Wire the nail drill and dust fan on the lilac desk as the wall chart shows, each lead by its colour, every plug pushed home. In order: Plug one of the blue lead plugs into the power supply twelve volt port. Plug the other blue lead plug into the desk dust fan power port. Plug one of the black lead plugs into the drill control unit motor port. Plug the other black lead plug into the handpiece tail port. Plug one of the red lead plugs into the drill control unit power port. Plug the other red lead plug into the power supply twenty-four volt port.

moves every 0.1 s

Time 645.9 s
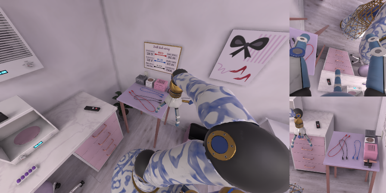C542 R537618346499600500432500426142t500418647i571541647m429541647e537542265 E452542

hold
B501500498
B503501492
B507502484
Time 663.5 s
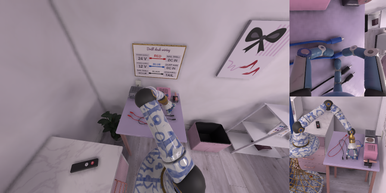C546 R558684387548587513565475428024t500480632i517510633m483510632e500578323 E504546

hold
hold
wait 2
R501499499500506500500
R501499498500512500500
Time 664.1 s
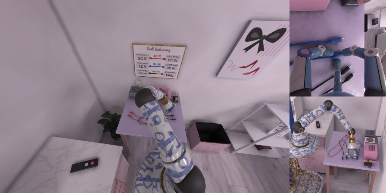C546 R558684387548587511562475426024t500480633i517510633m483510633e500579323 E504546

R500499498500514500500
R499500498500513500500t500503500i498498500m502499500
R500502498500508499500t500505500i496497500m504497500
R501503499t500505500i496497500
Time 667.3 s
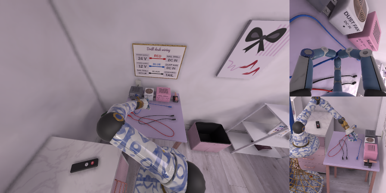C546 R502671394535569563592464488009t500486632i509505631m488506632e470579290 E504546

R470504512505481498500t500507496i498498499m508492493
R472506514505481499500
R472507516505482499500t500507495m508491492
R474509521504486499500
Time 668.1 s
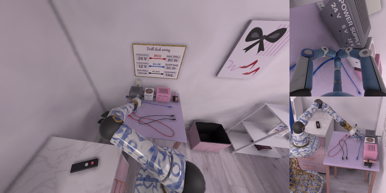C546 R482677410511561579590460518008t500486632i509504631m488506632e467590296 E504546

Rt500505496i501500501m507492493
Rt500504497m506494495
Rt500505496i502501501m506493494
hold
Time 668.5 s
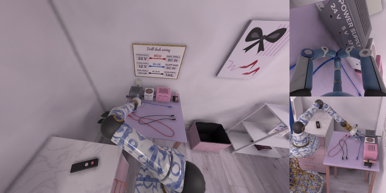C546 R482677411511561579590461518009t500486632i509505631m488506632e468591297 E504546

R500499502
R500499504
R500499505500499499500
R500498505
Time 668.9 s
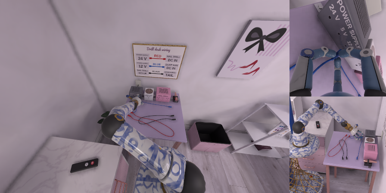C546 R482677412511561579590460519010t500486632i510505632m488506632e468591298 E504546

R500498505501499500500
R501498505
R501499504
R501500502
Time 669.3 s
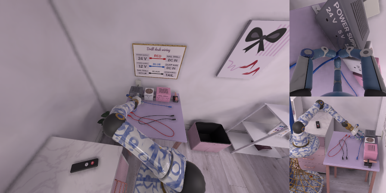C546 R482676414510560579590460519010t500486632i510505632m488506632e469591299 E504546

R501501501
R501501501
R501501501
R501501501
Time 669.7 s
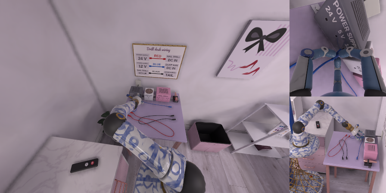C546 R482677414510560579590460519010t500486632i511505632m488506632e469591300 E504546

R501501501t500505497i497499498m506494495
R501501502
R502501502
R500500500i497498498
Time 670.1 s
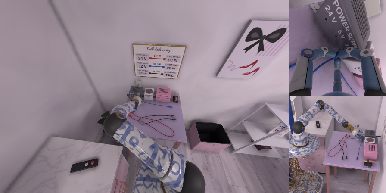C546 R483677415510560579590460519009t500486632i510505631m488506632e469592300 E504546

Ri497498498m507493494
Rt500506497
Ri498499499
hold
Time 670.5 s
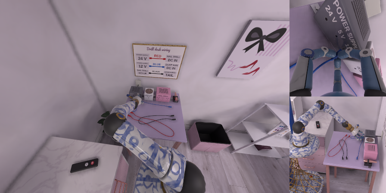C546 R482677415510560579590460519008t500486632i508504629m488506632e469592300 E504546

hold
R501497500t500505497i501500502m506494495
R502495501500501500500
R502494502503501499500i500500501m506494494
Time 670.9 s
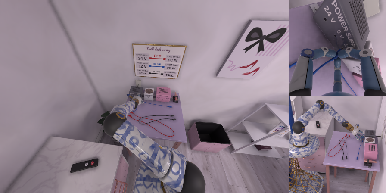C546 R483676415511560579590460518009t500486632i509504631m488506632e469591300 E504546

R502494504506501499500i495498497m508494494
R501496505506501499500t500506496i494498496
R501497506i495498496m508493494
R501499506502500500500i499500499
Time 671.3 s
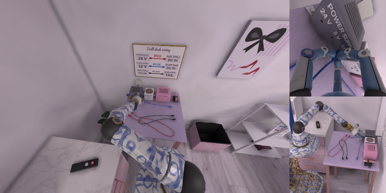C546 R483675416512555583589458515006t500486632i505503628m488506632e466596297 E504546

hold
Ri500500501
hold
Rt500505497m506495495
R501500502t500502499i500500499m502498499
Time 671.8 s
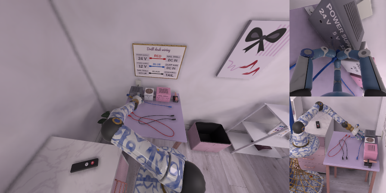C546 R483675416512554583589458515007t500486632i506503629m488506632e466597297 E504546

R501500501t500499500i500500499m499500500
R500500500i501501499m499501500
R500500498501500500500t500498500i502501500m498501500
R500503495506500499500t500497500i503502501m498501500
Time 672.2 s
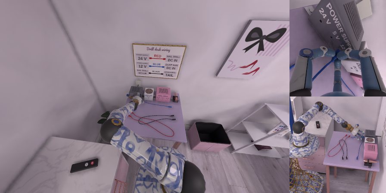C546 R483675416512553584589458514010t500484632i507504628m486507632e465597296 E504546

R500504492511500499500t500497500i503502501m497501500
R499503493515500498500i504502501m498501500
R499503495516500498500i506503502
R499503497516500498500i506503503m500501501
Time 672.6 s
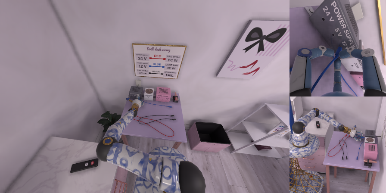C546 R483676413513535593588453505017t500482632i512507630m484508632e458618285 E504546

R499502498515500498500t500503501i501500504m502500501
R498501499510500498500t500505501i498499503m504498501
R499501500t500505500i497498501m505498500
Rt500505500i495498500m505497500
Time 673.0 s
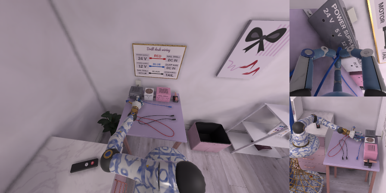C546 R483677413514525596587451500011t500487633i511506633m488507633e459636277 E504546

R500500501501500500500t500505500i495497500m505497500
R500500502t500504500i495497500m505497500
Rt500500499i499499499m501500499
R501499504t500505495i492496493m508496493
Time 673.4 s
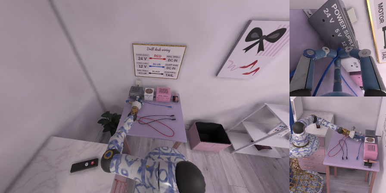C546 R483677413514524596587451500006t500489633i509505633m489505634e459638277 E504546

R501498506t500511492i485492487m515492487
R501498507t500515490i481489483m520490483
R501498508
R502498510
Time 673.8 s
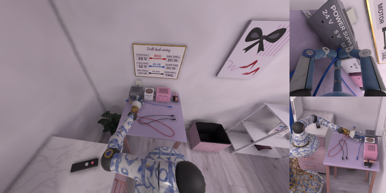C546 R483676415514524596587451500006t500489632i509505633m489506632e459637279 E504546

R502499511
R502500510i481489482
R502499511
hold
hold
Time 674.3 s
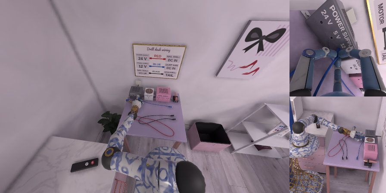C546 R483676416514524596587451500006t500489632i509505633m489506632e459637280 E504546

R501500507
R500500504
R501499504
R501499504
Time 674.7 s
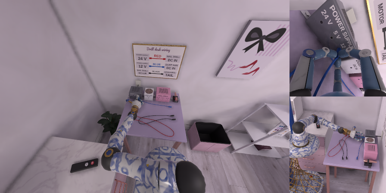C546 R483676415514524596587451500006t500489632i509505633m489506632e459637279 E504546

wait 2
R501500503
R500500501
R500500499
R500500498
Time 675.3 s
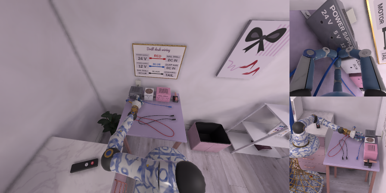C546 R483676415514524596587451500006t500490633i509505633m490506633e459637278 E504546

R500500498t500512490i482490484m518489484
Rt500511492i485491487m516491487
Rt500512490i483490485m517490484
Rt500513489i481490483m519489482
Rt500511491i485491487m516491486
R500499499t500504497i494497496m506497496
Rt500499500i501500500m499500500
Rt500498500i501501500m499501500
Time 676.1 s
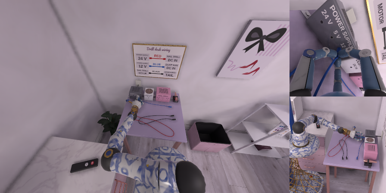C546 R483676414514524596587451500006t500489633i509505633m490506634e459637278 E504546

R500499498t500497500i502501500m498501500
R500499497t500497500i503502500m497501500
R499498495t500495500i505503500m495503500
R499497492t500493500i507504500m494503500
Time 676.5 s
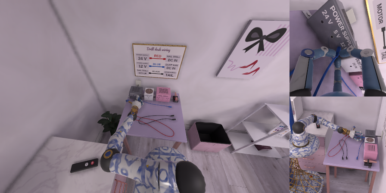C546 R483676413514524596587451500014t500485633i512507633m486508634e458636277 E504546

R500495489t500499500i502501500m499501500
R505488485498503500500t500496500i504503500m497502500
R512482482495507501500t500491499i508505499m493505499
R519484484492511502500t500487499i509506500m491505499
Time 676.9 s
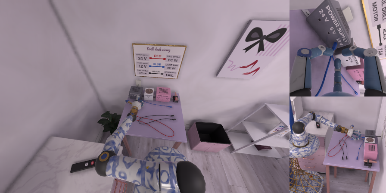C546 R485671407518527595588452497027t500478633i518511633m482511633e456628273 E504546

R522488489491514503500t500491500i507504500
R525492492490516503500t500497500
R527493493489516503500t500501500
R529495494489516504500
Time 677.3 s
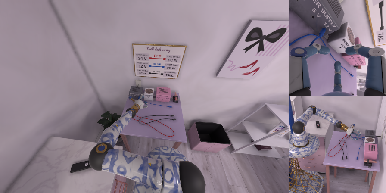C546 R496667403535541584588454486042t500470633i525515633m475514633e456610277 E504546

R531496495490516505500
R533497496491516506500e514467526
R535498496491516506500
R536499497491516506500
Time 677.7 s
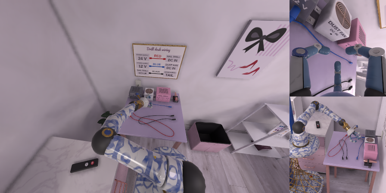C546 R510667400549555568586459471042t500471633i525515633m475514633e462596287 E504546

R536500497491516507500
R536502497492516507500
R536502498492515508500
R535503499493515508500
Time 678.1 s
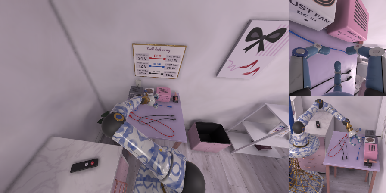C546 R525668399556567549582463457042t500471633i525515633m475514633e471587299 E504546

R536504499493516509500
R534505499494516509500
R532505499495515509500
R530507499495515509500
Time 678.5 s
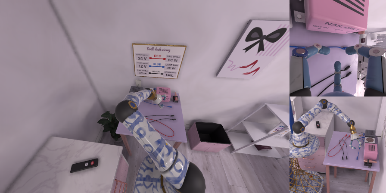C546 R540670398556578529575468442042t500471633i525515633m475514633e482583312 E504546

R529508500496514510500
R527510500497513509500
R525512500498511507500
R518514500498507505500
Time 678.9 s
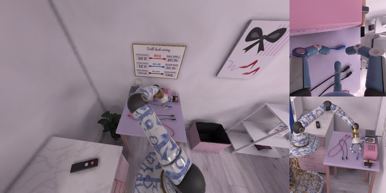C546 R551675397550585515566474429042t500471633i525515633m475514633e493584321 E504546

R511514500
R505509499
hold
hold
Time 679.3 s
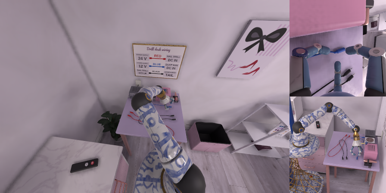C546 R554679397548587513565475428042t500471633i525515633m475514633e495585324 E504546

hold
Rt500504500i497498500m503499500
R502500500t500506500i496497500m504498500
R505501500500501500500i496497500m504498500
R506502500t500504500i495497500m504497500
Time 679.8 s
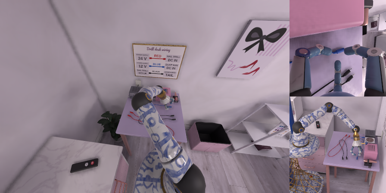C546 R555679397548587513565475428033t500476633i522512633m478513633e496585324 E504546

R505502500i495498500m504497500
R504501500t500503500
R504502500501501500500t500500499i498499499m502499499
R505502500t500502498i495497497m505497497
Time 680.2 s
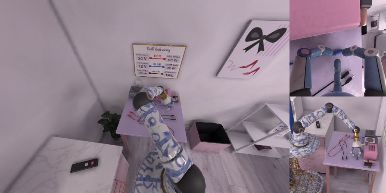C546 R557680397548587513564475427025t500479632i517510633m482510632e497586325 E504546

R505502499t500499500i499499500m501500500
R504503499500501500500t500502500i497498499m503499499
R504503499t500501501i502501501m499501501
R504504500i502501501m499501501
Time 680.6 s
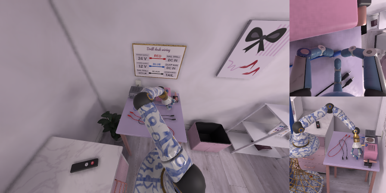C546 R559681397549586512563475426020t500480632i515509632m484509631e498587326 E504546

R503504499
R502504499
R501504499
R501504499
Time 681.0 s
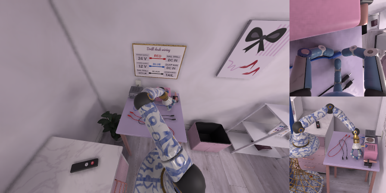C546 R560683397549586512563475426023t500480632i517510632m483510632e498587327 E504546

R500504499
R500504499
R500503499
R500500500
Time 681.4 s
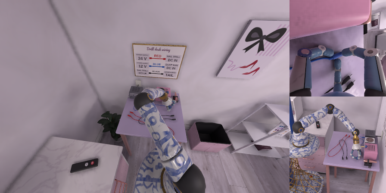C546 R560684397549586513563475426023t500481632i517510632m483510632e498588327 E504546

hold
hold
Rt500499501
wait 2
R500499498500506500500
R499499496500512500500
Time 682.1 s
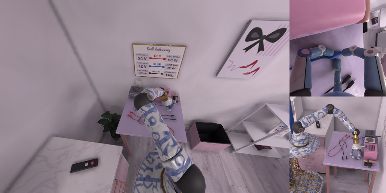C546 R560684396549587510559476423023t500480633i517510632m483510632e498589327 E504546

R498499496500515500500
R498500496500515500500
R498500496500515500500
R499500496500514500500t500503499i498499500m502499500
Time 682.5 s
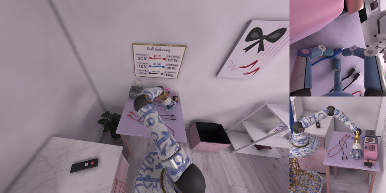C546 R559684394550587499540476412023t500480633i517510632m483510632e497593328 E504546

R499501498500509500500t500506499i496498500m504498500
R500504499t500505500m504497500
Rt500504500i496497500m504497500
Rt500503500i500499500m504497500
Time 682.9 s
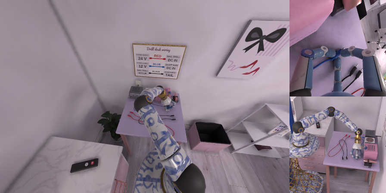C546 R559685394550587496535476410013t500486633i514508633m488507633e497595329 E504546

R500503500t500500499i498499499m501499499
R500503500t500502498i495497497m503498497
hold
hold
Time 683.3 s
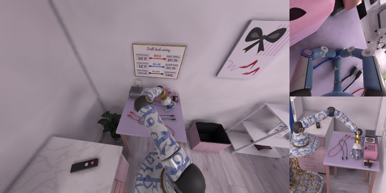C546 R559685394550587496535476410012t500486632i512507631m488507632e497595329 E504546

R499496496i497499499
R496490492499499500500
R490484489499496499500t500503499i499499501m504497498
R485482489500492498500t500504498i499499501m505496497
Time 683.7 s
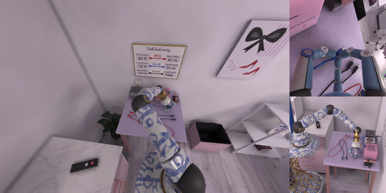C546 R556680390551586498539475411010t500486632i510506631m489507632e495592326 E504546

R482483491500487496500t500505498i498498500m506495496
R481487494500484495500t500505497i497499499
R481491496500482495500i497499499m506494495
R481493498500481495500i498500500
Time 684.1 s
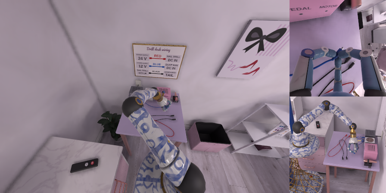C546 R548675388555583511558472423008t500487632i509505630m489507632e486585317 E504546

R480494499500482495500i499500500m505494495
R479495499501482495500
R479496500501482496500
R478496501502482496500
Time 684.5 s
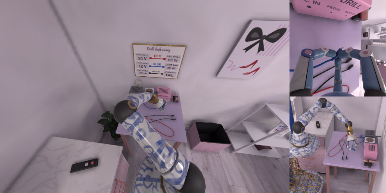C546 R539673388555579528574469441008t500487632i509505631m489507632e480581308 E504546

R478497502502482496500
R477498503503481496500i500500501m505493495
R478499504503481496500
R478500504503482496500
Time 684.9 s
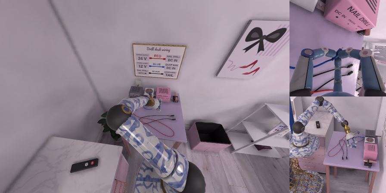C546 R529672390550574546586466462008t500487632i509505631m489507632e476579300 E504546

R478500505503482497500
R479500506504481497500
R480501507504481497500t500506496i501500501m505492494
R480502507504481497500
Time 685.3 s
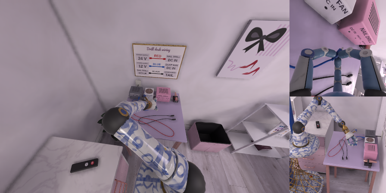C546 R520672393538569562592463484009t500487632i509505631m489507632e474578296 E504546

R482503508504482498500
R483503508504482499500m507492493
R484504510505482499500t500507495i499499500
R484505511505482499500i498499499m508491492
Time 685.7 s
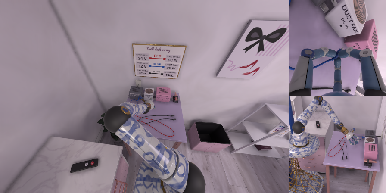C546 R512674398522563574592461506009t500487632i509505631m488507632e475577297 E504546

R484507516504484499500
R485509519503488500500
R490509519501493500500e503511514
R495507517
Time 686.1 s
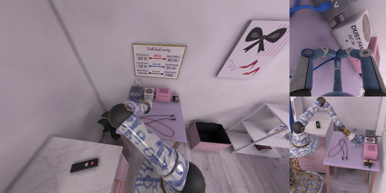C546 R506677405512561579590459518008t500487632i509505631m488507632e476581303 E504546

R499504510i499500500
Rt500505496i501501501m506493494
hold
Rt500506496
